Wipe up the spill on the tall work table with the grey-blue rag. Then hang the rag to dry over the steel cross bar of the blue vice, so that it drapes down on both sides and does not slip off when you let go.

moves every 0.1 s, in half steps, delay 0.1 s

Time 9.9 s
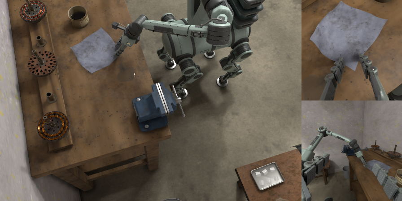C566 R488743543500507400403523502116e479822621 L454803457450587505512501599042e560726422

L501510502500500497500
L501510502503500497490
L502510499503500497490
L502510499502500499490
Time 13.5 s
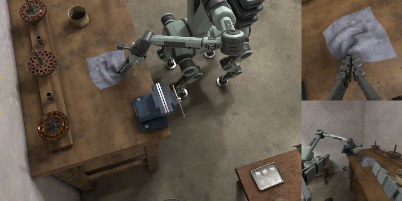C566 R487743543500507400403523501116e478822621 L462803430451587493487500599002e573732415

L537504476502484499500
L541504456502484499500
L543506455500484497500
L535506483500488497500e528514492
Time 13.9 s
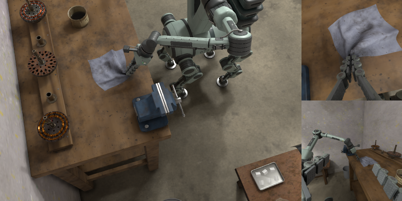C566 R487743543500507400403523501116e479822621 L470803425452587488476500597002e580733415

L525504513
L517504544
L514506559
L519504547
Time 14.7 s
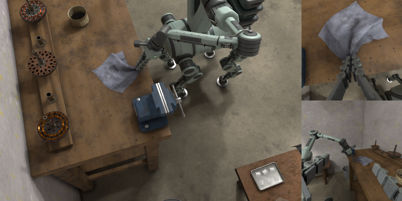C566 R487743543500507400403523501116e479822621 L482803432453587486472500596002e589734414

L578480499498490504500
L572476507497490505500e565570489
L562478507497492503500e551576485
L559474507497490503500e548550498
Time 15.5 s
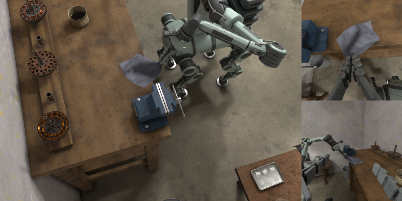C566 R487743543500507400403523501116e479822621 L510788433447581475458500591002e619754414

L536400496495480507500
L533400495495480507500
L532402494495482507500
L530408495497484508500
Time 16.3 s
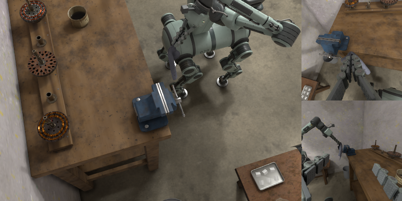C566 R487743543500507400403523502116e479822621 L523752431448575459438500579002e629739428

hold
hold
hold
hold
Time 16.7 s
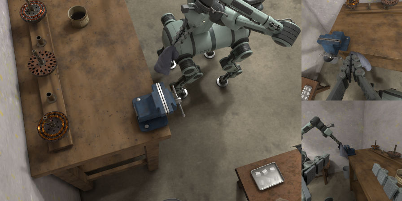C566 R487743543500507400403523502116e479822621 L523752431447574458438500578002e629738429

hold
hold
hold
hold
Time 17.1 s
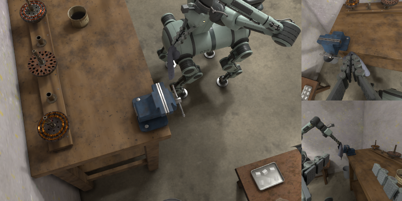C566 R487743543500507400403523502116e479822621 L523752431447574458438500578002e629738429

hold
hold
hold
hold
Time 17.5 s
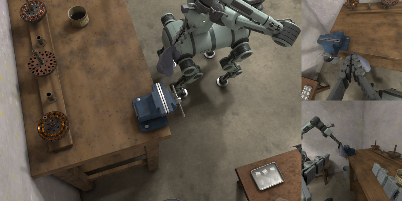C566 R487743543500507400403523502116e479822621 L523752431447574458438500578002e629739429

hold
hold
hold
hold
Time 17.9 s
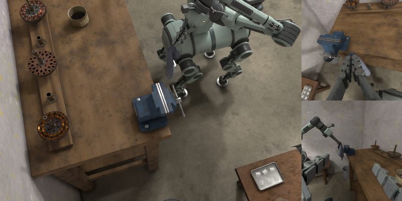C566 R487743543500507400403523502116e479822621 L523752431447574458438500578002e629739429

hold
hold
hold
hold
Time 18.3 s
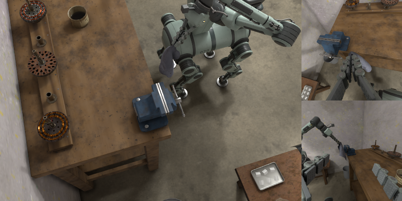C566 R487743543500507400403523502116e479822621 L523752431447574458438500578002e629739429

hold
hold
hold
hold
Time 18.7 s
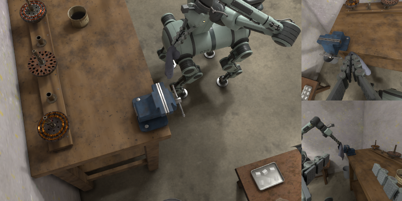C566 R487743543500507400403523502116e479822621 L523752431447574458438500578002e629739429

hold
hold
hold
hold
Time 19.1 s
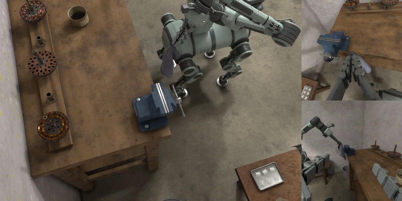C566 R487743543500507400403523502116e479822621 L523752431447574458438500578002e629739429

hold
hold
hold
hold
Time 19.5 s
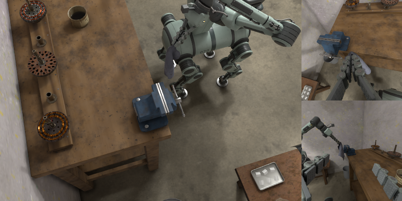C566 R487743543500507400403523502116e479822621 L523752431447574458438500578002e629739429

hold
hold
hold
hold
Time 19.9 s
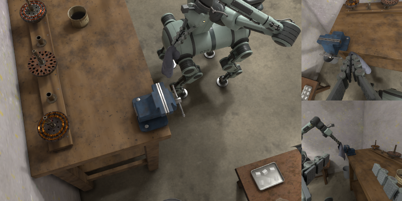C566 R487743543500507400403523502116e479822621 L523752431447574458438500578002e629739429

hold
hold
hold
hold
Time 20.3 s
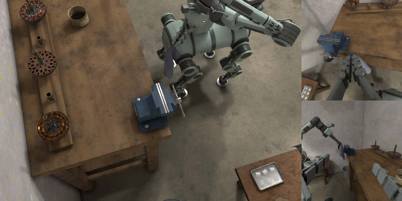C566 R487743543500507400403523502116e479822621 L523752431447574458438500578002e629739429

hold
hold
hold
hold
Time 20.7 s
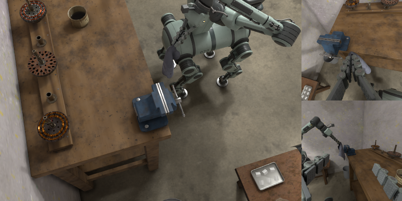C566 R487743543500507400403523502116e479822621 L523752431447574458438500578002e629739429

hold
hold
hold
hold
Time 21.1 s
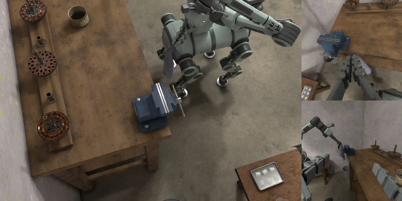C566 R487743543500507400403523502116e479822621 L523752431447574458438500578002e629739429

hold
hold
hold
hold
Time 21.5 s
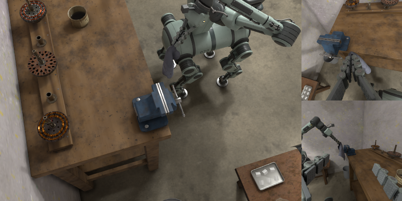C566 R487743543500507400403523502116e479822621 L523752431447574458438500578002e629739429

hold
hold
hold
hold
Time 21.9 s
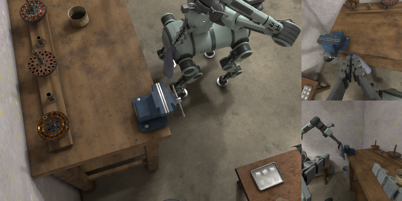C566 R487743543500507400403523502116e479822621 L523752431447574458438500578002e629739429

hold
hold
hold
hold
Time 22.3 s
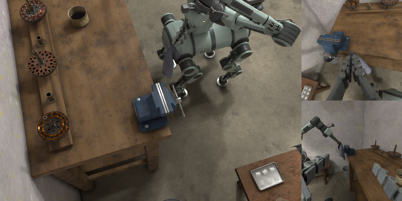C566 R487743543500507400403523502116e479822621 L523752431447574458438500578002e629739429

hold
hold
L496498501
L476494502502506499500
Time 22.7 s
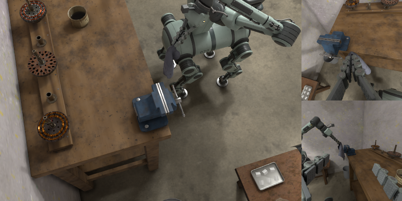C566 R487743543500507400403523502116e479822621 L523752431447574458438500578002e629739429

L454492505500512497500
L444492509500514497500
L444490509500514500500
L446490507501514502500
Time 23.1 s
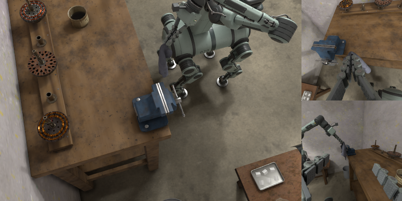C566 R487743543500507400403523502116e479822621 L513751432446576463444501583002e623732429

L446490507502514499500
L444490509502514499500
L443490510502514499500
L443490507500514500500
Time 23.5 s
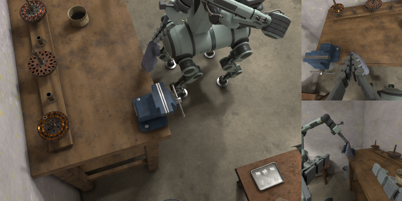C566 R487743543500507400403523502116e479822621 L501748434444577470453501588002e614726429

L444490509501514502500
L444490509503514500500
L444492509502514499500
L444494509502514499500
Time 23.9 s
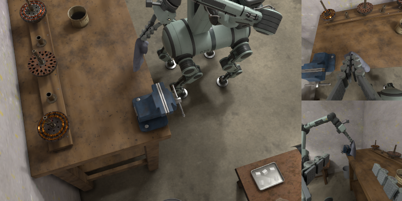C566 R487743543500507400403523502116e479822621 L488746436442578477463500593002e604720429

L441494511500516500500
L422492514500518500500
L401494520500520500500e411488498
L391498523501522502500e397502488
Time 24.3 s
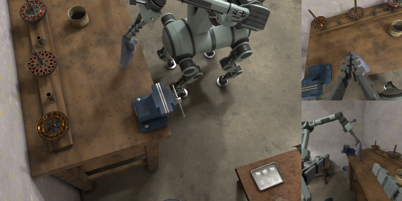C566 R488743543500507400403523502116e479822621 L472745439441579484474501597002e592715430

L391500523500522503500e398508493
L392500525500520503500e402504506
L393502526500520503500
L402506524500520503500
